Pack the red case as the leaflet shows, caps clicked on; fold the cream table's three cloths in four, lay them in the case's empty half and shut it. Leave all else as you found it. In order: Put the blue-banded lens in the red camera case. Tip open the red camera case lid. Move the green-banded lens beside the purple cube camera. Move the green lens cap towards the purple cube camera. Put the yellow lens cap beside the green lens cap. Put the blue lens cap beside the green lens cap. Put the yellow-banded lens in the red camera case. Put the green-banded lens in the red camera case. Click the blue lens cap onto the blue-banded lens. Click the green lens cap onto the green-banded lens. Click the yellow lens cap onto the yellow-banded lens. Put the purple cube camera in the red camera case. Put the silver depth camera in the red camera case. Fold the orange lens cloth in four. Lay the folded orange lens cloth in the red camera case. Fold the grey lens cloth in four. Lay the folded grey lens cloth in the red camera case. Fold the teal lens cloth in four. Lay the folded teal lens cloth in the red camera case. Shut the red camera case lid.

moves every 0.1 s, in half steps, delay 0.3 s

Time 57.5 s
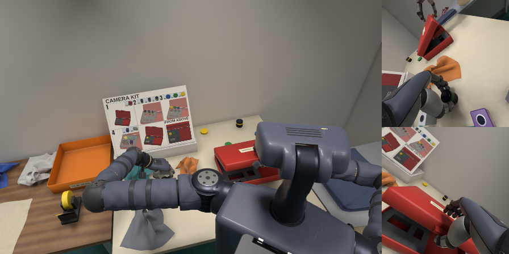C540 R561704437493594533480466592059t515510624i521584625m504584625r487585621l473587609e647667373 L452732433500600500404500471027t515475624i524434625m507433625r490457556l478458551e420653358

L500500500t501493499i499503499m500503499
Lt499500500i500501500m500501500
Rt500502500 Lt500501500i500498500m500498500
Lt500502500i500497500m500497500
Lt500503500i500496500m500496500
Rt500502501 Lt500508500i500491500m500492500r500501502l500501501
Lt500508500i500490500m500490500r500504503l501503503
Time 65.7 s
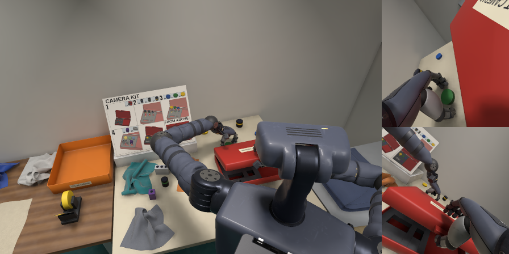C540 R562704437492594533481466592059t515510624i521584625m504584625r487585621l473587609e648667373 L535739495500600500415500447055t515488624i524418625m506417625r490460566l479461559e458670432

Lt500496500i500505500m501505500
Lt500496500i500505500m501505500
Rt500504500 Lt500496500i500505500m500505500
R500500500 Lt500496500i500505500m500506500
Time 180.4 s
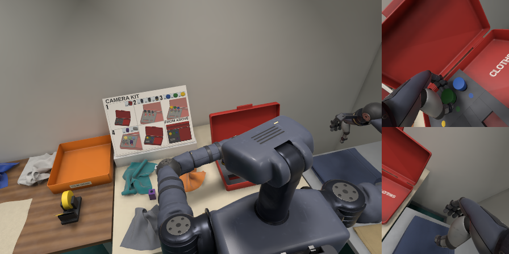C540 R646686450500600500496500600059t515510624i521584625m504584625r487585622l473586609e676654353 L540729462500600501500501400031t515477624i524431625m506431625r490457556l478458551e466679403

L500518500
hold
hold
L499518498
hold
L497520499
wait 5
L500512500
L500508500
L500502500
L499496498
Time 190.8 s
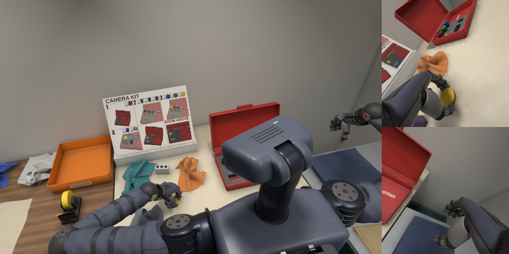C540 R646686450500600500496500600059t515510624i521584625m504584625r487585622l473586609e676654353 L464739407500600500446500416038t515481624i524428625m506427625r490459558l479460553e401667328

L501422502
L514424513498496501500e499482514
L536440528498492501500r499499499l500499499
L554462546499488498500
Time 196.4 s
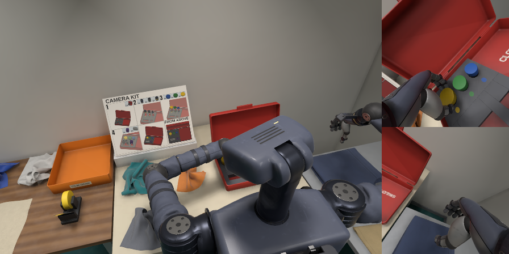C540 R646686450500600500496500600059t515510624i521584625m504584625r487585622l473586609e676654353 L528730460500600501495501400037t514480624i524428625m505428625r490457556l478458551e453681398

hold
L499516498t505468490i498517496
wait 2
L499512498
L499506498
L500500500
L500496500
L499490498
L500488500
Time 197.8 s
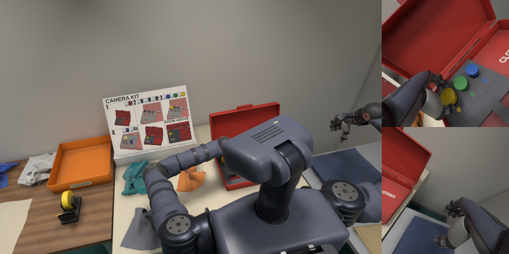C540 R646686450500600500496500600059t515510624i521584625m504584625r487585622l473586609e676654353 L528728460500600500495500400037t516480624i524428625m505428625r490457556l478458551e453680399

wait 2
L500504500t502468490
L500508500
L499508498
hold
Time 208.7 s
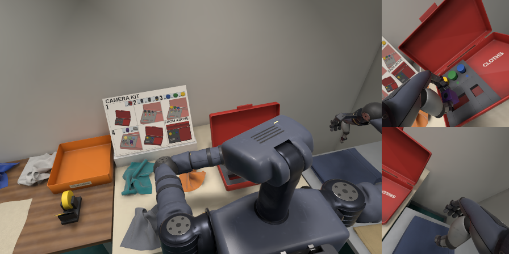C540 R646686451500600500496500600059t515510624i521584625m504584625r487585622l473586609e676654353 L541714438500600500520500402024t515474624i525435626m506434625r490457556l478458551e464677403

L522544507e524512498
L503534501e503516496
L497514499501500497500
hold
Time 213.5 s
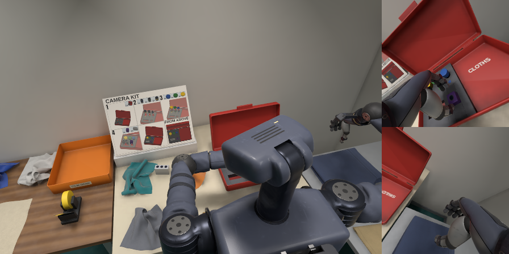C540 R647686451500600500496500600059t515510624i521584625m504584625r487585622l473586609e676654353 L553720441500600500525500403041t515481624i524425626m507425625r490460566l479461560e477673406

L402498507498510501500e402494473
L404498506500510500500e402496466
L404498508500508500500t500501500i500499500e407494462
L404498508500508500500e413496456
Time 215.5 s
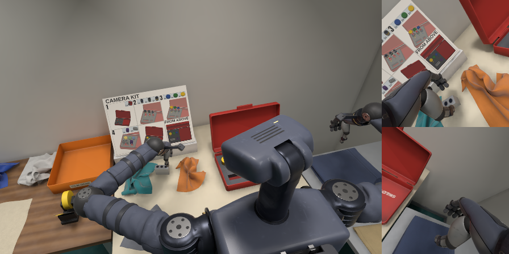C540 R646686450500600500496500600059t515510624i521584625m504584625r487585622l473586609e676654353 L453718451500600500494500400046t515483624i524423626m507423626r490460566l479461560e408663358

hold
L500500500
hold
L500500500
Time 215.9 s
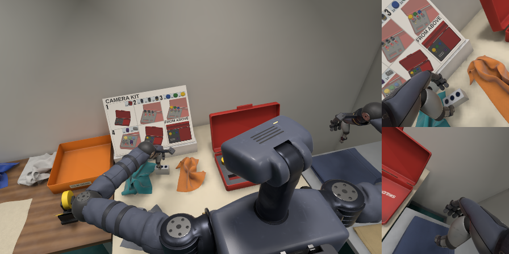C540 R646686451500600500496500600059t515510624i521584625m504584625r487585622l473586609e676655353 L447723453500600500495500400046t515483624i524423626m507422626r490460566l479461560e408665358

L500506500
L502514499
L502520499
L499524498
L499526498
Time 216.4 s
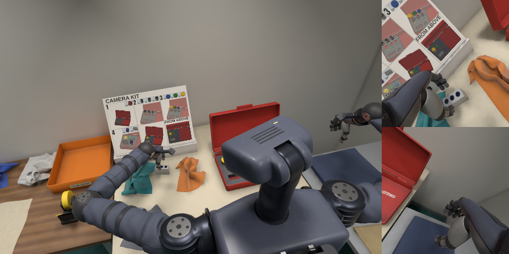C540 R646686450500600500496500600059t515510624i521584625m504584625r487585622l473586609e676655353 L447725453500600500495500400046t515483624i524423626m507422626r490460566l479461560e408665358

L500526500
L500522500
L500514500
hold
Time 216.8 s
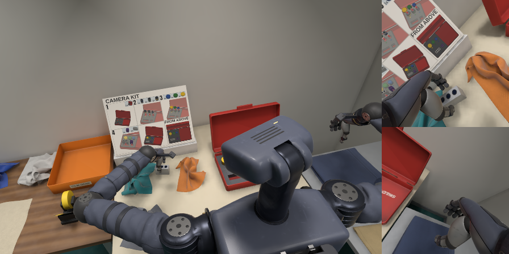C540 R646686450500600500496500600059t515510624i521584625m504584625r487585622l473586609e676655353 L447730452500600500495500400046t515483624i524423626m507422626r490460566l479461560e408667358

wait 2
Lt500495500i500505500m500506500
hold
Lt500495500i500505500m500506500
Lt500496500i500506500m500506500
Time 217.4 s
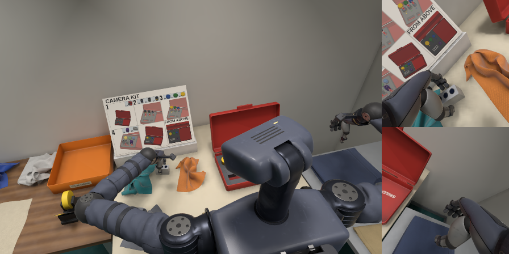C540 R646686450500600500496500600059t515510624i521584625m504584625r487585622l473586609e676655353 L447732453500600500495500400046t515483624i524423626m507423626r490460566l479461560e408668358

Lt500496500i500506500m500506500
Lt500496500i500506500m500506500
Lt500496500i500506500m500506500
Lt500496500i500506500m500506500
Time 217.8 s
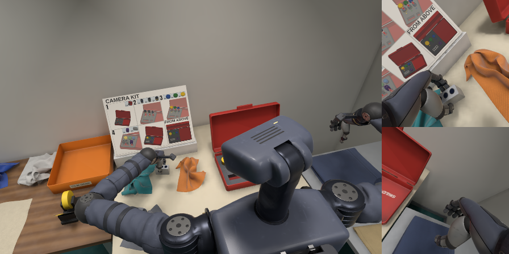C540 R646686450500600500496500600059t515510624i521584625m504584625r487585622l473586609e676655353 L447732452500600500495500400032t515477624i524431626m507431626r490460566l479461560e408668358

Li499502499m499502499
Lt501488497i499504498m499505497r500500498l500499498
Lt502480494i499507497m499508496r500500497l500500497
Lt502479493i499509497m500509496l501500497
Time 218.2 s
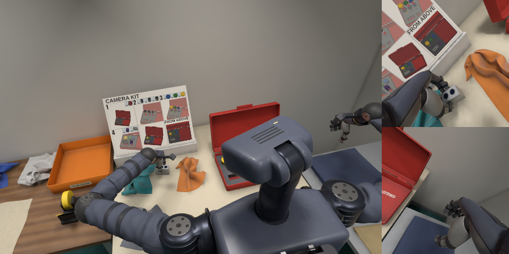C540 R646686451500600500496500600059t515510624i521584625m504584625r487585622l473586609e676655353 L447732453500600500495500400025t515476625i524436626m507436626r490460566l479461560e408668358

Lt502479494i499511497m500511496r500500497l501500497
Lr500500497
Lt501480494i498511497r500500497l500500498
Lr500500497l500500498
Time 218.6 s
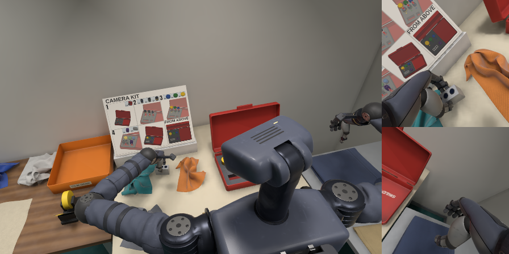C540 R646686451500600500496500600059t515510624i521584625m504584625r487585622l473586609e676655353 L447732452500600500495500400023t515473624i524435625m506436625r490460563l479461557e408668358

hold
Lt502480494r500499497l500499498
hold
L499488498
L499468498r499499499l500499499
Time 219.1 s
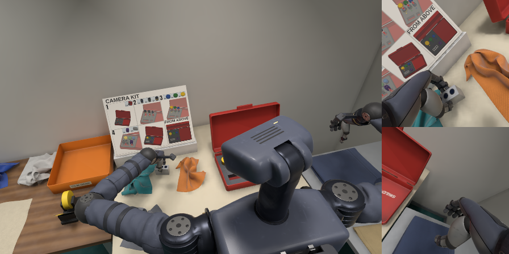C540 R646686451500600500496500600059t515510624i521584625m504584625r487585622l473586609e676655353 L447732452500600500495500400023t515474624i524436625m507436625r491460559l479460553e408668358

L502442499
L509422500
L528428497i499510497r500499499l500499499
L554452491500496500500e508482519
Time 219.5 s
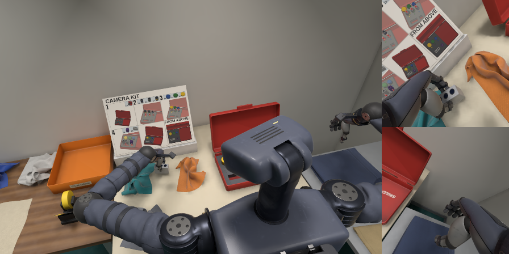C540 R646686451500600500496500600059t515510624i521584625m504584625r487585622l473586609e676655353 L447726452500600500495500400023t515474624i524436625m507436626r490459557l478459552e408666357

Re498500501 L577476488500492500500e515490533
L585492486500490500500e519496540
L587498485498492501500
L588496487500492500500
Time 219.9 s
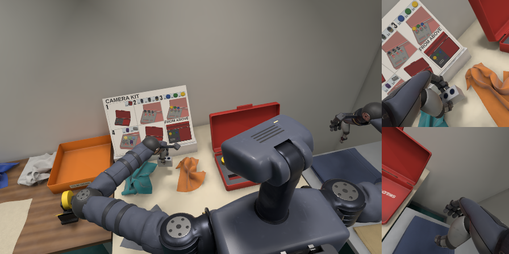C540 R646686450500600500496500600059t515510624i521584625m504584625r487585622l473586609e676654353 L455715451500600500497500400023t515474624i524436625m507436626r490458556l478458551e408663359

L587500485499492498500
L586500483499492498500
L587498485500492500500
L588498487498492501500e548500560
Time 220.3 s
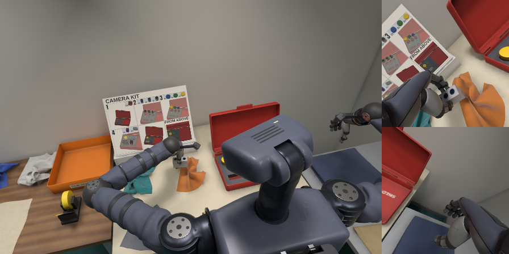C540 R646686451500600500496500600059t515510624i521584625m504584625r487585622l473586609e676655353 L476714448500600500504500400023t515474624i524436625m507436626r490458556l478458551e414664370

L588498487498492501500e553500560
L587498485500492500500e558504557
L586500483500492500500e567506557
L586498483500492500500e571504555
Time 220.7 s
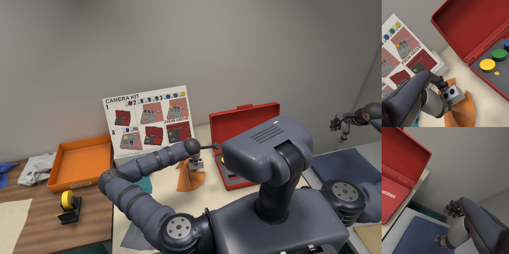C540 R646686451500600500496500600059t515510624i521584625m504584625r487585622l473586609e676655353 L495714444500600500510499401023t515474624i524436625m507436626r490458556l478458551e425665383

L587498485500492500500e573504552
L588498487500492500500e578502549
L587500485500490500500
L587498485500490500500
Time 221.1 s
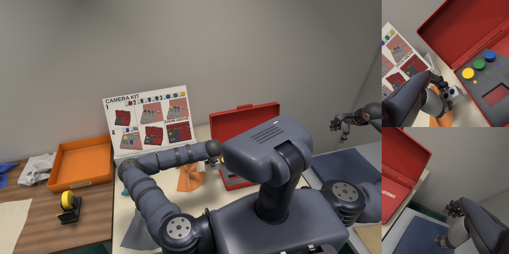C540 R646686451500600500496500600059t515510624i521584625m504584625r487585622l473586609e676655353 L514714441500600500516500401023t515474624i524436625m507436626r490458556l478458551e439666395

L577510486500492500500
L562534489
L539548493500498500500
L516544496
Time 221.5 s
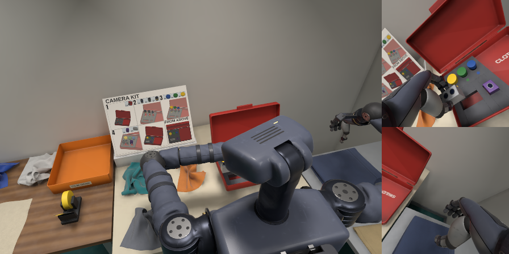C540 R647686451500600500496500600059t515510624i521584625m504584625r487585622l473586609e676655353 L532715438500600500523500403023t515474624i524436625m507436626r490458556l478458551e457668403

L502528499
hold
hold
hold
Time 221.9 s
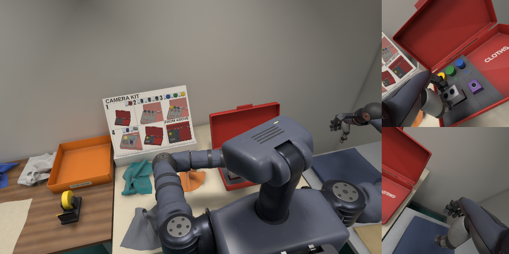C540 R646686451500600500496500600059t515510624i521584625m504584625r487585622l473586609e676655353 L537723437500600500524500403023t515474624i524436625m507436626r490458556l478458551e463673404

L500500500
L498502501500502500500
L499504503500504500500
L498506501500504500500
L500508500e497498499
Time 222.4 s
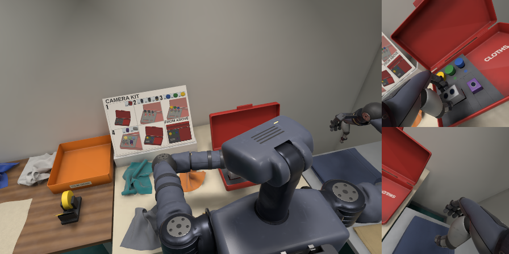C540 R646686451500600500496500600059t515510624i521584625m504584625r487585622l473586609e676655353 L537724437500600500524500403023t515474624i524436625m507436626r490458556l478458551e462673403

L500510500e500498500
L500510500
L500510500
L500510500
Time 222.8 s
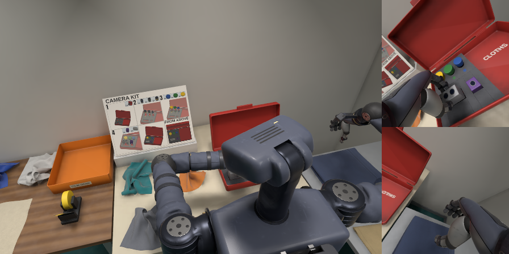C540 R646686451500600500496500600059t515510624i521584625m504584625r487585622l473586609e676655353 L537725438500600500522500402023t515474624i524436625m507436626r490458556l478458551e462673403

L500510500
L499510498
L499510498
L500510500
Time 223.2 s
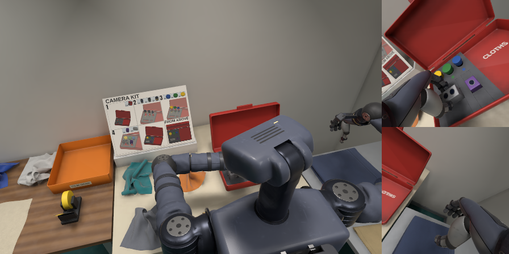C540 R646686451500600500496500600059t515510624i521584625m504584625r487585622l473586609e676655353 L537728438500600500522500402023t515474624i524436625m507436626r490458556l478458551e462675403

L500510500
L500508500
L500506500
hold
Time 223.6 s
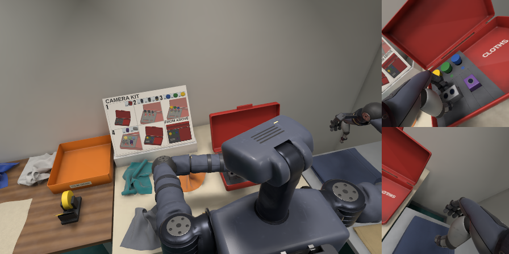C540 R646686451500600500496500600059t515510624i521584625m504584625r487585622l473586609e676655353 L537730438500600500522500402023t515474624i524436625m507436626r490458556l478458551e462676403

hold
Lt502490498i499505499m499505498
Lt499500500i500501500m500501500
Lt500501500i500498500m500499500
Lt500502500i500497500m500497500
Lt500503500i500496500m500496500
Lt500506500i500493500m500491500r500501502l500501501
Lt500504500m500493500r500503503l501502505
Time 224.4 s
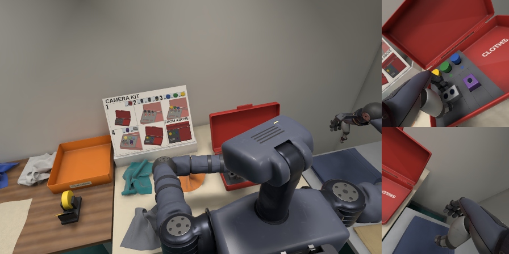C540 R646686450500600500496500600059t515510624i521584625m504584625r487585622l473586609e676655353 L537731438500600500522500402025t515476624i524435626m507435626r490458556l478458551e462676403

Lt500502500r500501506l500501503
Lt500499500r500501504l501502504
Lr500500503l501502503
Lr500500502l501502503
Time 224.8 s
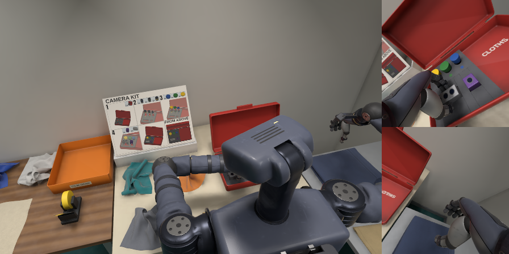C540 R646686451500600500496500600059t515510624i521584625m504584625r487585622l473586609e676655353 L537731438500600500522500402038t515481624i524428625m507427626r490460559l478460554e462676403

Lr500500502l500500502
Lr500500502
Lr500500502l500500501
Lr500500502l500500502
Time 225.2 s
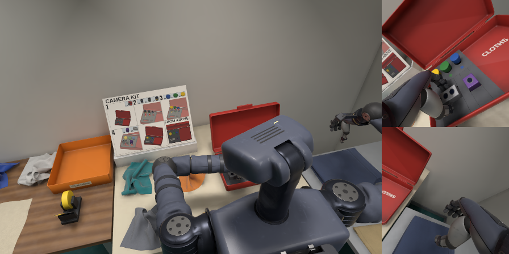C540 R646686451500600500496500600059t515510624i521584625m504584625r487585622l473586609e676655353 L537731438500600500522500402038t515480624i524427625m507426626r490460564l479461558e462676403

L499486498t500501500i499499500
L499462498
L492438502500502500500e487464505
L480422504500506500500i500499500e471452502
L458424507500512500500e448452492
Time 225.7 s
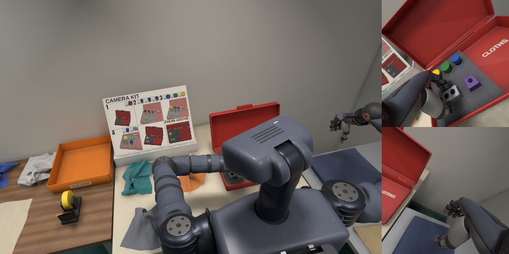C540 R646686451500600500496500600059t515510624i521584625m504584625r487585622l473586609e676655353 L537728437500600500522500402039t515480624i523426625m507426626r490460566l478461560e462675403

L433438511500518500500
L417452515500522500500
L411458516500524500500
L410460514500524500500
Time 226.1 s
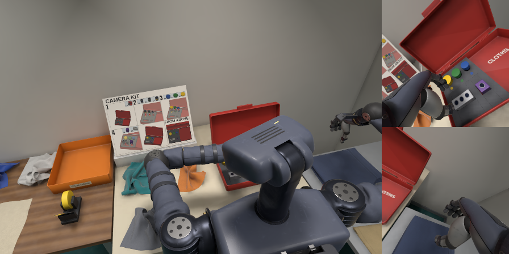C540 R647686451500600500496500600059t515510624i521584625m504584625r487585622l473586609e676655353 L531714439500600500515500401039t515480624i523426625m507426626r490460566l478461560e456667403

L412458513500524500500e411474439
L413458515500524500500
L411460516500524500500
L411462516499524498500
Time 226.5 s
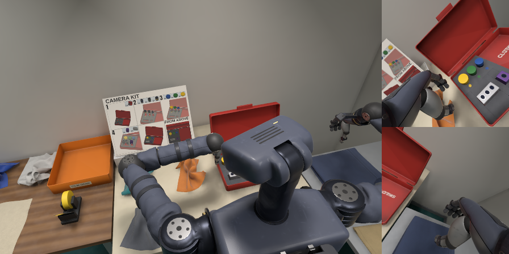C540 R646686451500600500496500600059t515510624i521584625m504584625r487585622l473586609e676655353 L512705442500600500498500400039t515480624i523426625m507426626r490460566l478461560e436662393

L411460516499524498500
L411458516500524500500
L413458515501526502500
L425464513500522500500
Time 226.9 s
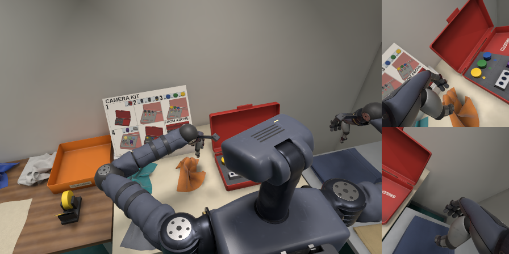C540 R646686450500600500496500600059t515510624i521584625m504584625r487585622l473586609e676654353 L490695446501600500478500403039t515480624i523426625m507426626r490460566l478461560e418657376

L444476510500516500500
L467488506
L488494502
hold
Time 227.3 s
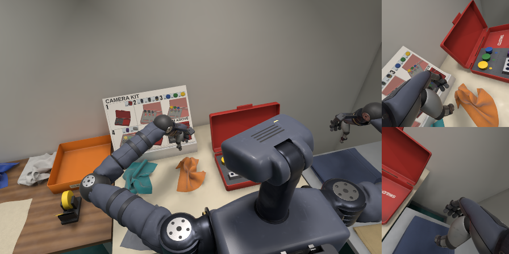C540 R646686450500600500496500600059t515510624i521584625m504584625r487585622l473586609e676654353 L474687448501600500463500407039t515480624i523426625m507426626r490460566l478461560e412655368

hold
L500502500500502500500
hold
L500500500
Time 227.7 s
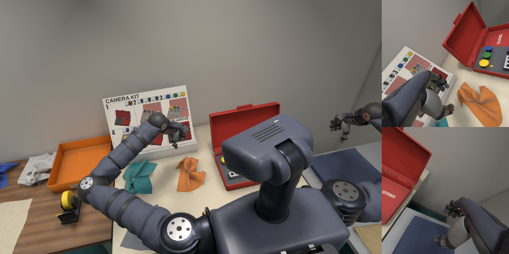C540 R646686450500600500496500600059t515510624i521584625m504584625r487585622l473586609e676654353 L473686449500600500462500408039t515480624i523426625m507426626r490460566l478461560e412655367

hold
B496500505
B484500517
B468499534
R498494492 L498494488 B455498548
